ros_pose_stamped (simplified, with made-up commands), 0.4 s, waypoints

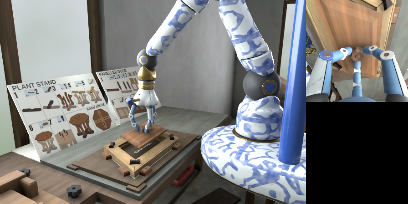R 419 159 901, 6 2 -100, 87 -48 4, 30, tips 0 -21 146, 20 12 146, -21 12 146. Base. Camera -140 848 1209, 59 -78 -23, -80 -60 -1
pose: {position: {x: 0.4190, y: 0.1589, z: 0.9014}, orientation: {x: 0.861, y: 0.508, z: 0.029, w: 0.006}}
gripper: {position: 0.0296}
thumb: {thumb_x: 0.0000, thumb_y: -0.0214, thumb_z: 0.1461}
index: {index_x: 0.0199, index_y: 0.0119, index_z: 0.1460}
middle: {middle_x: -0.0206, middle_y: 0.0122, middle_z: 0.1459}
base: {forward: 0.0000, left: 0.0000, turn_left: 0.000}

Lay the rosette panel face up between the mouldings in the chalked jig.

pose: {position: {x: 0.4130, y: 0.1769, z: 0.8894}, orientation: {x: 0.877, y: 0.480, z: 0.034, w: 0.004}}
gripper: {position: 0.0147}
thumb: {thumb_x: 0.0000, thumb_y: -0.0048, thumb_z: 0.1380}
index: {index_x: -0.0009, index_y: -0.0002, index_z: 0.1351}
middle: {middle_x: -0.0004, middle_y: -0.0003, middle_z: 0.1346}
base: {forward: 0.0000, left: 0.0001, turn_left: 0.000}
